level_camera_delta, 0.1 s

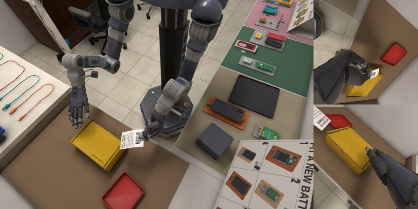R -358 691 381, 17 98 -4, -26 0 -97, 29, tips 55 104 74, 27 144 97, 4 153 102, -17 145 97, -40 123 85. L -90 650 222, -79 19 -58, -23 -97 0, 0, tips 16 -40 124, 24 -51 125, 7 -50 125, -10 -43 56, -22 -41 51. Base. Camera 1639, -4 86 50, 100 5 0

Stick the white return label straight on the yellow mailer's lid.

R500500500t499500500i500500500m500500500r500500500l500499501 L449500497500519501500t501486495i498506498m499508495r500500500l500500500 B500500500
